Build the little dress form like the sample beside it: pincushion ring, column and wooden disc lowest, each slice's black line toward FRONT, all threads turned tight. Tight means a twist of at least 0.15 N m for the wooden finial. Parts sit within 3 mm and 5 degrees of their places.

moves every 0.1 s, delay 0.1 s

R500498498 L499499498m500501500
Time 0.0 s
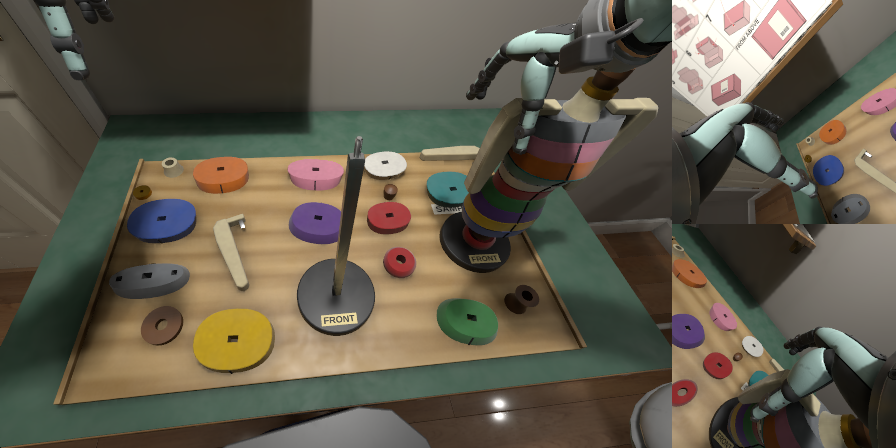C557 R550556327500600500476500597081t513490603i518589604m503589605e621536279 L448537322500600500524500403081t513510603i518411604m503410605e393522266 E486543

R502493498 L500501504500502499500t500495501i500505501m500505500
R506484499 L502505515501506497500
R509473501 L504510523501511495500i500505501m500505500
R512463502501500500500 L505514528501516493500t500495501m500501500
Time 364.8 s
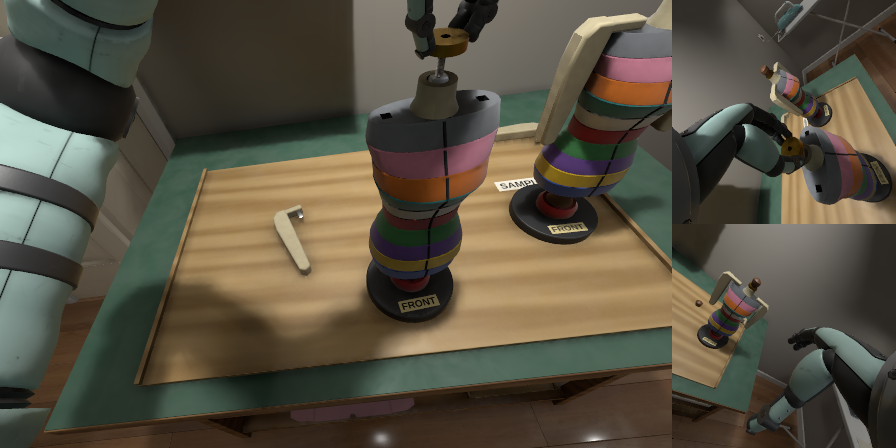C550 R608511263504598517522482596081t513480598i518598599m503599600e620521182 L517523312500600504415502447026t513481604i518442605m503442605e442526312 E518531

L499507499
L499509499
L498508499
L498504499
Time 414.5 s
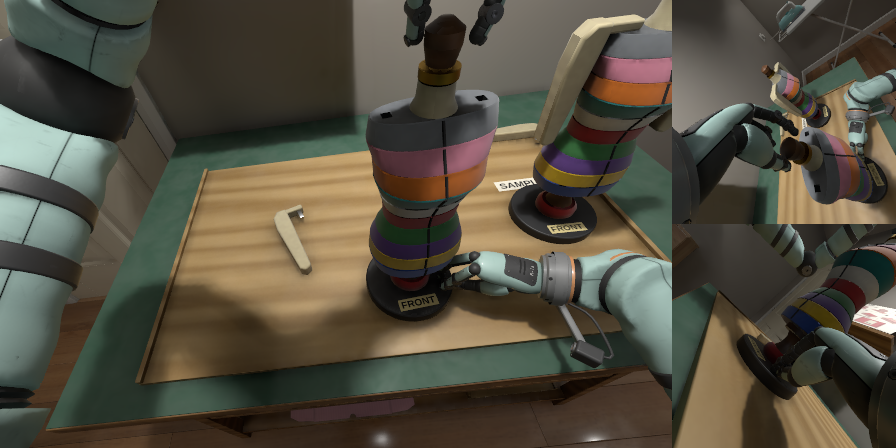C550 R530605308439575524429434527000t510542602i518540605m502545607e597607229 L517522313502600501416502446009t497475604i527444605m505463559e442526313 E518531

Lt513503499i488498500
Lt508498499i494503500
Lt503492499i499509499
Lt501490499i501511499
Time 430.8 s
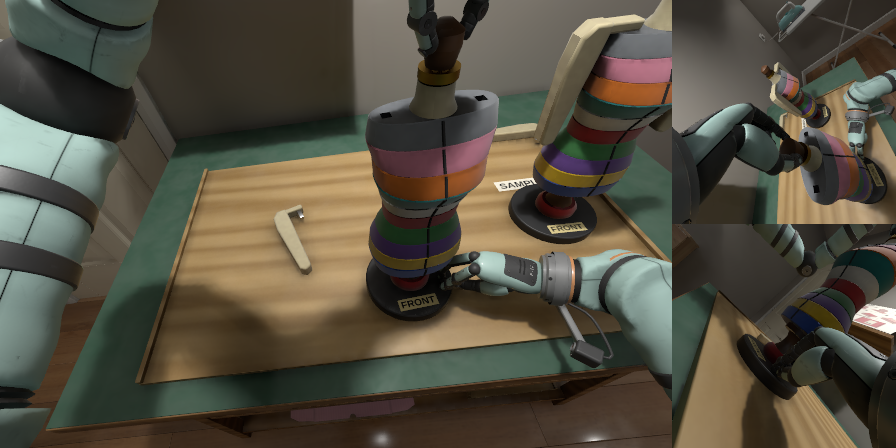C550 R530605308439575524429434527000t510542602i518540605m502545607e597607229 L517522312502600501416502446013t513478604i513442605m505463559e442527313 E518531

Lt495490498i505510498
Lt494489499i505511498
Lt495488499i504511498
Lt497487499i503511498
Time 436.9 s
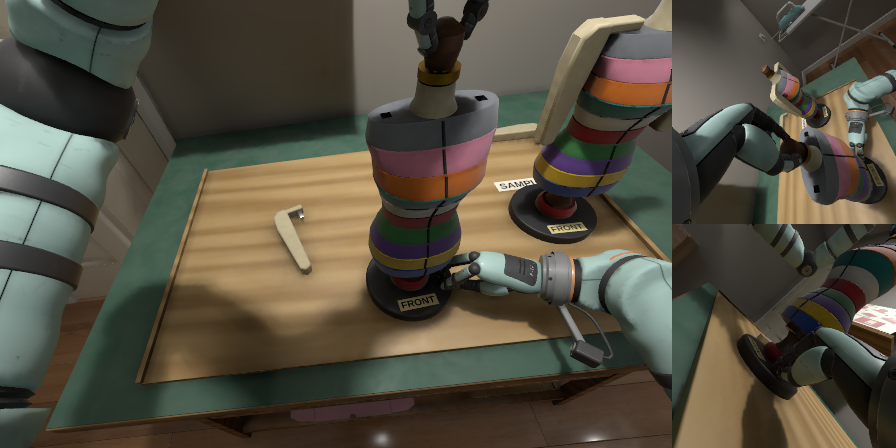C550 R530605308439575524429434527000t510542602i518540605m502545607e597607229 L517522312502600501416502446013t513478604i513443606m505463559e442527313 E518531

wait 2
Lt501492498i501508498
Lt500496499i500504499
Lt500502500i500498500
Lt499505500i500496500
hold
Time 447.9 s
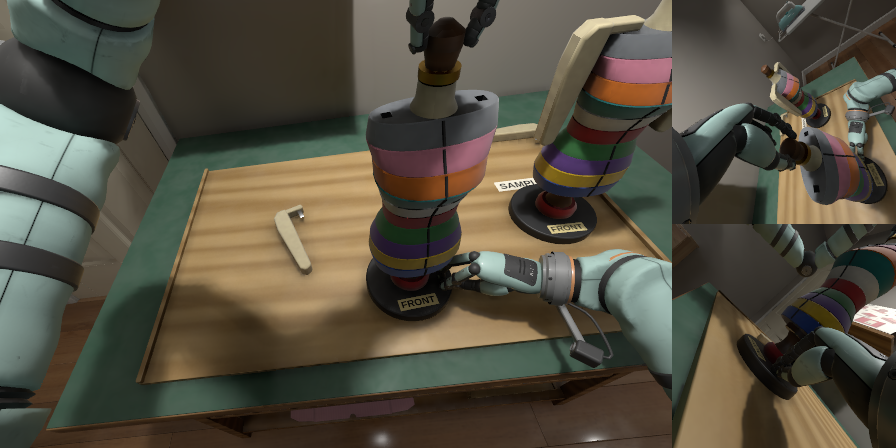C550 R530605308439576524429434527000t510542602i518540605m502545607e597607229 L517523313502600501416502446008t502476605i524449605m505463560e442527313 E518531

Lt495499499i505498500
Lt495500499i504496500
Lt500503500i500495500
Lt507506500i493492500
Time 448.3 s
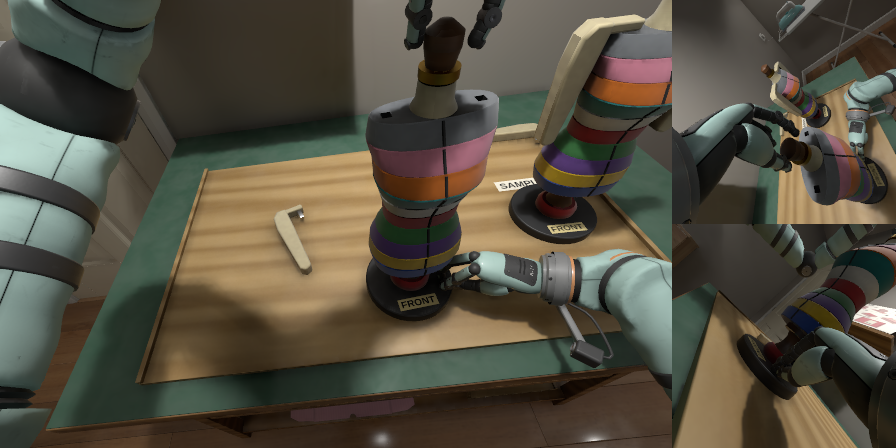C550 R530605308439575524429434527000t510542602i518540605m502546607e597607229 L517523313502600501416502446008t496475605i529447605m505463560e442527313 E518531

Lt514508500i486492500
Lt515506500i485495500
Lt511501500i490500500
Lt506494499i497506499
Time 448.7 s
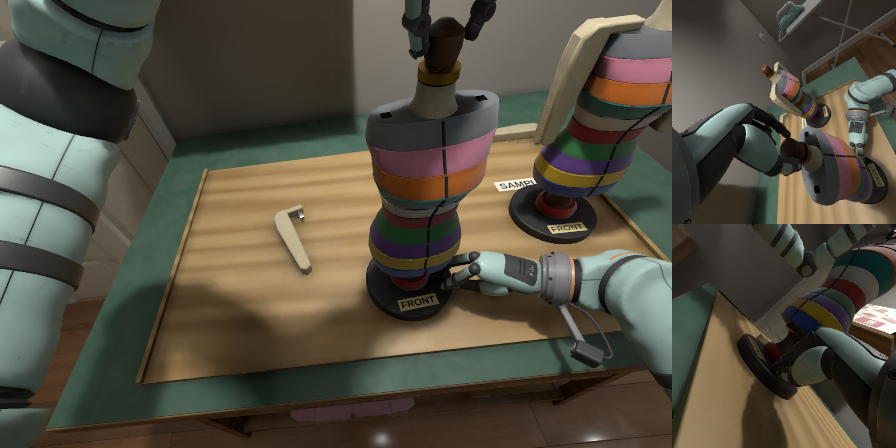C550 R530605308439575524429434527000t510542602i518540605m502546607e597607229 L517523313502600501416502446019t511482605i514439605m505463560e442527313 E518531

Lt502490498i500511498
Lt499490498i502511498
Lt498491499
Lt497491499i502508499
Lt496491498i503509498
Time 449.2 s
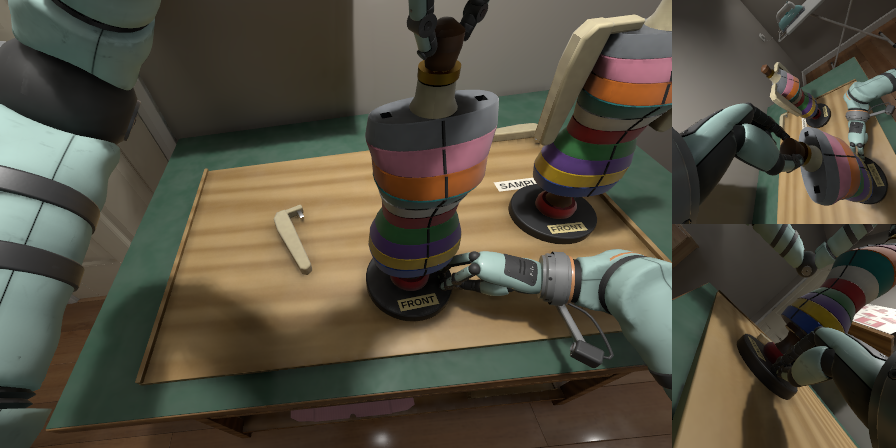C550 R530605308439575524429434527000t510542602i518540605m502546607e597607229 L517523313502600501416502446013t513479605i513443605m506463560e442527313 E518531

Lt495490498i505509498
Lt494489498i505510498
Lt495487499i505511498
Lt495487499i503511498
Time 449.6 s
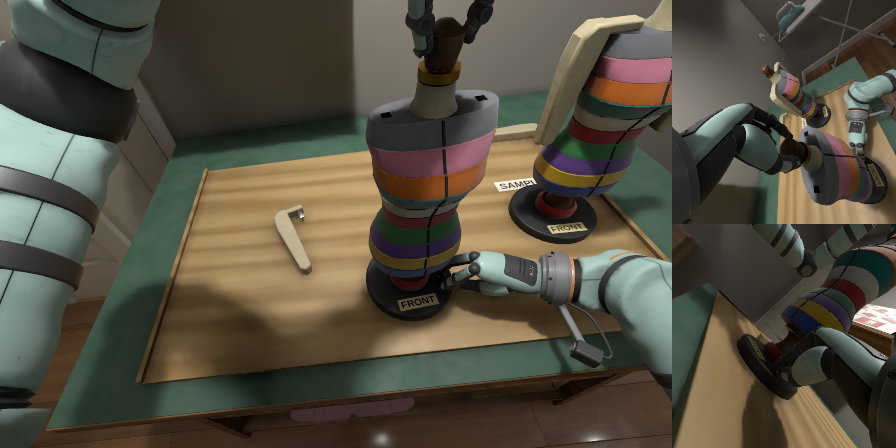C550 R530605308439575524429434527000t510542602i518540605m502546607e597607229 L517523313502600501416502446013t509479605i518444605m506463560e442527313 E518531

Lt497486499i502510498
Lt499489499i500507499
Lt498492499i501504499
Lt494496499i503499500
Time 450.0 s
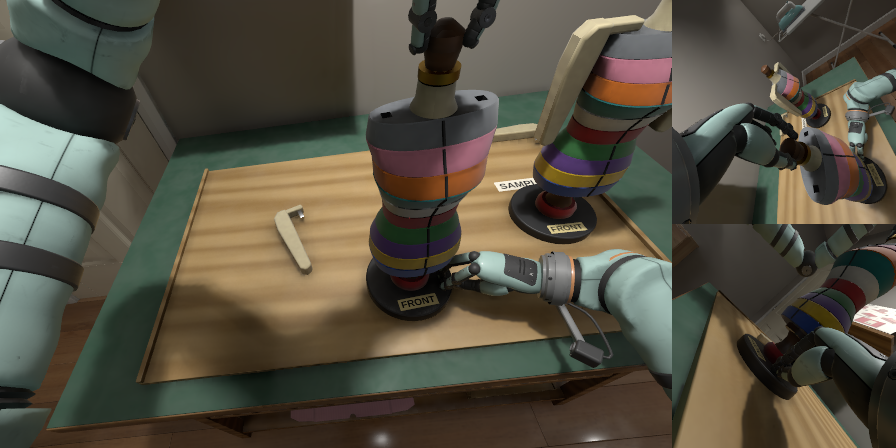C550 R530605308439576524429434527000t510542602i518540605m502546607e597607229 L517523313502600501416502446008t503477606i525450605m506463560e442527313 E518531

Lt492498498i504496500
Lt497501499i502494500
Lt505505500i496492500
Lt512508500i489492500
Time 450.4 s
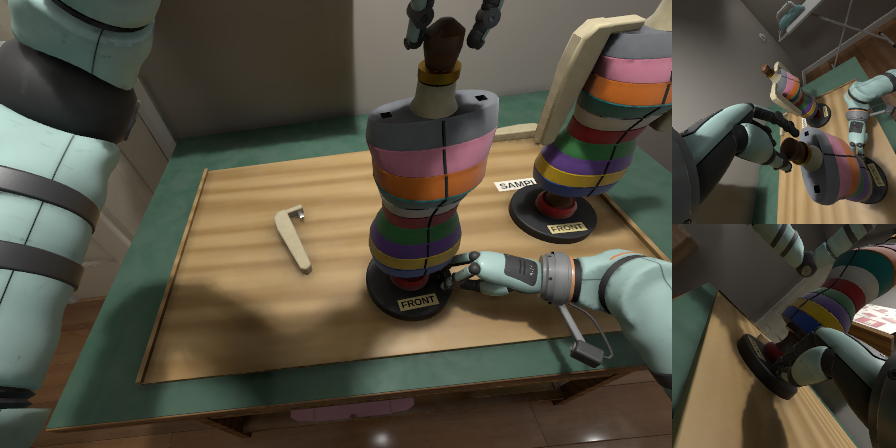C550 R530605308439575524429434527000t510542602i518540605m502546607e597607229 L517523313502600501416502446007t496475605i528448605m506463560e442527313 E518531

Lt514507500i486494500
Lt499499500i501501500
Lt502501500i498499500m500500501
Lt505501499i495499500m500501502
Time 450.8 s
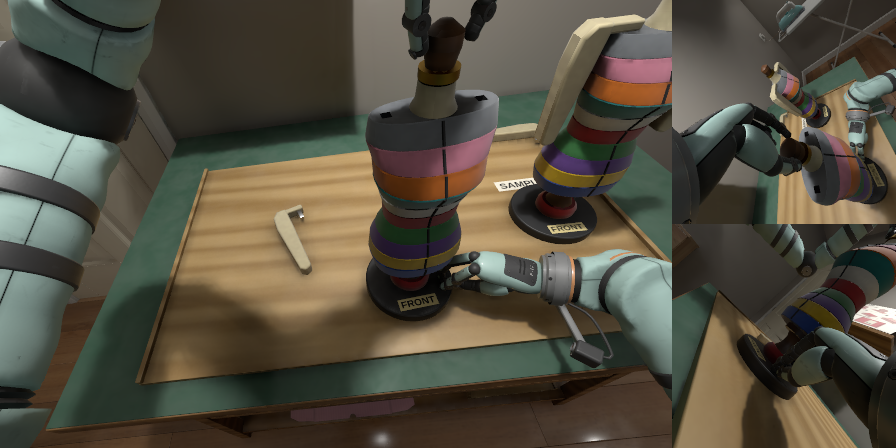C550 R530605308439575524429434527000t510542602i518540605m502546607e597607229 L517523313502600501416502446018t508482605i518439606m506463560e442527313 E518531

hold
hold
L499493501
L499485501
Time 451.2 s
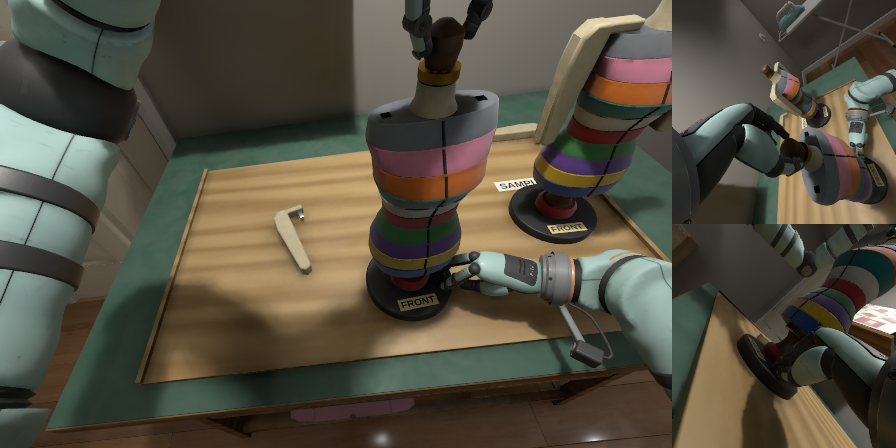C550 R530605308439575524429434527000t510542602i518540605m502546607e597607229 L517523313502600501416502446019t512483604i513438606m506464562e442527313 E518531

L499481501
L500481501
L500484501
L499488501
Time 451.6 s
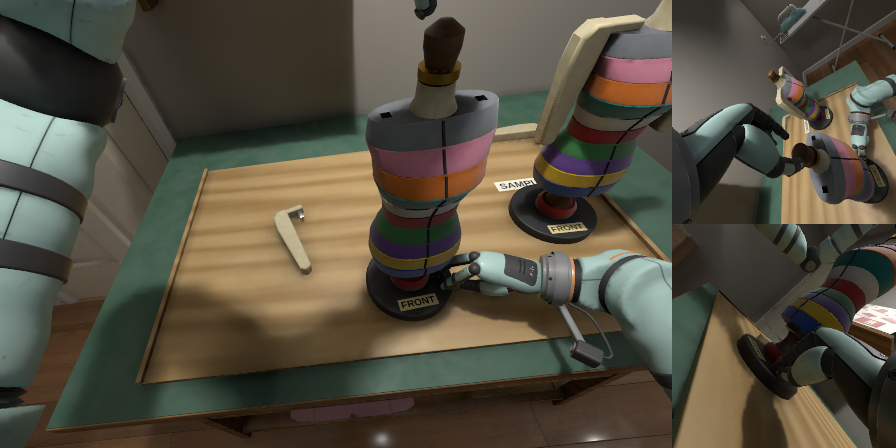C550 R530605308439575524429434527000t510542602i518540605m502546607e597607229 L517515313502600501416502446019t513483604i513438606m506464562e443521311 E518531

L499493501
hold
hold
hold
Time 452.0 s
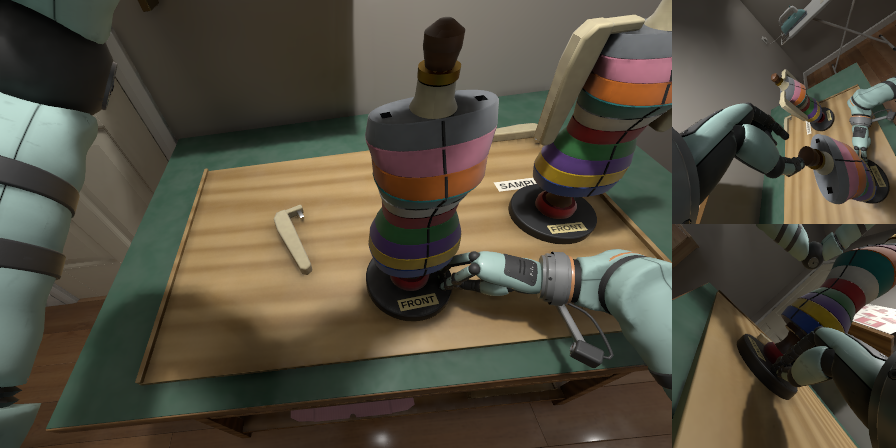C550 R530605308439575524429434527000t510542602i518540605m502546607e597607229 L517512313502600501416502446019t513483604i513438606m506464562e444519310 E518531

Lt504499501i500498500m500500501
Lt524487498i500484499m499499512
Lt541469488i504463492m498475538
Lt539453473i507453483m498431537
Lt517447463i507462481m499415512
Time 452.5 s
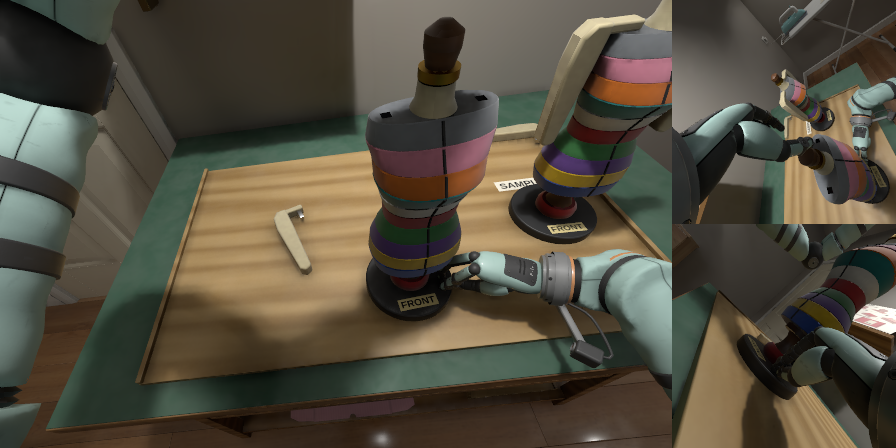C550 R530605308439575524429434527000t510542602i518540605m502546607e597607229 L517512313502600501416502446019t545465600i514413603m504454591e444519310 E518531

Lt494455467i506477484m500435488
Li504490491
Rt502498500i500494498 Lt494491493i502498498m500493494
Lt496499500i500514508m500507504
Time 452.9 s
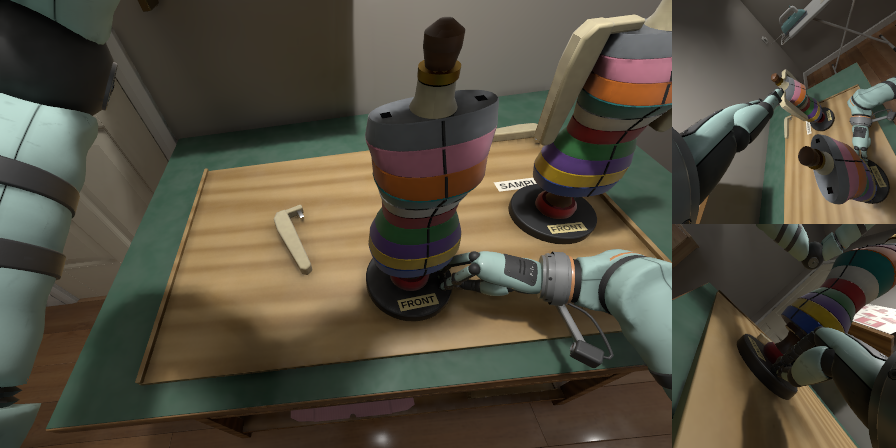C550 R530605308439575524429434527000t510542602i518540605m502546607e597607229 L517512313502600501416502446023t552416563i521382585m503377592e444519310 E518531

Ri500495498 Lt501503503i498533511m501527511
R498512500 Lt502504504i498543503m501540505
Lt505504503i498532497m501541497
Lt504503501i499517495m500525494
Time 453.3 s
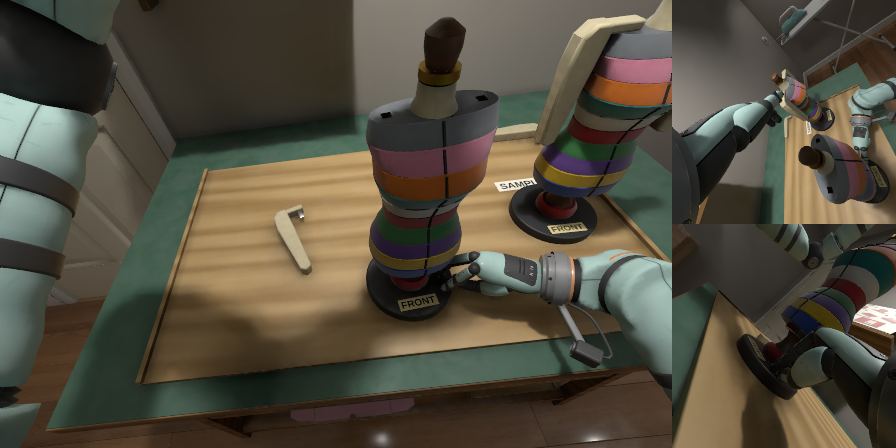C550 R530605308439575524429434527000t511541601i519539605m502545606e597607229 L517512313502600501416502446000t551417565i520421593m504411600e444519310 E518531

hold
Rt501498500 Lt501502501i500503498m500504498
Ri500497499 Li500502498
Ri499496499 L502501502498499499500i500512493m500514493
Rt502499501 L505502504495497497500m500513493
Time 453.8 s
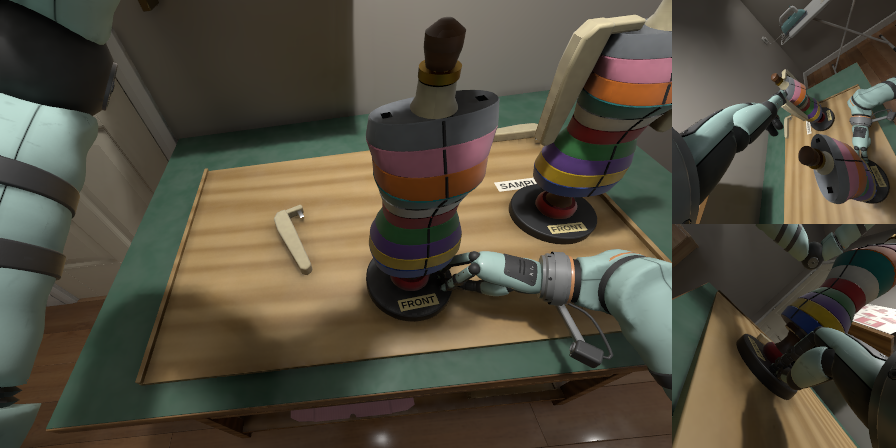C550 R530605308439575524429434527000t510541601i520539605m502545606e597607229 L517512313502600501416502446000t554420567i519432588m504429594e444519310 E518531

L507504506491495494500i500510494m500511493e504511504
Rt502500501i498495498 L509505508488492491500i500502498m500503498e504515505
L511506509486490489500t499499500i500502498m500503498e505519506
L512505509485489488500t500499500i500502499e504520506
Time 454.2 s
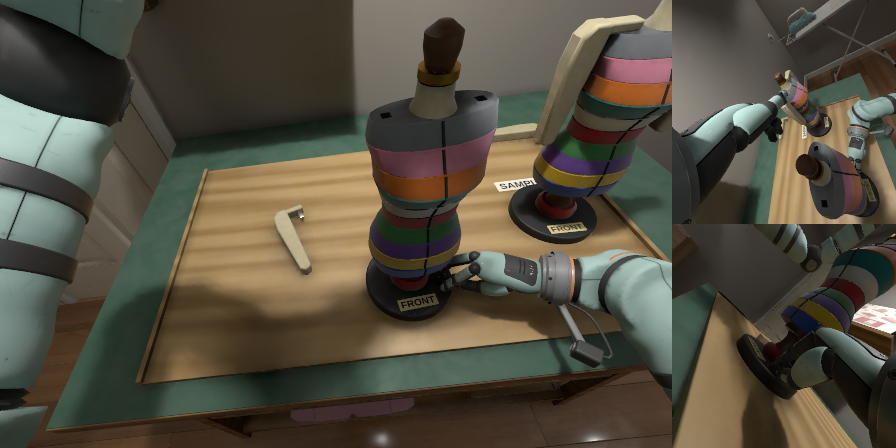C550 R530605308439575524430434527000t511541601i520540605m502546607e597608229 L521514315510599489420502440000t554420567i519444582m504442586e445523312 E518531

L512506510485489486500e501521506
Rt503499501i498494497 L511504509485489485500
R497511500 L509503507486488484500
L508503506486488484500
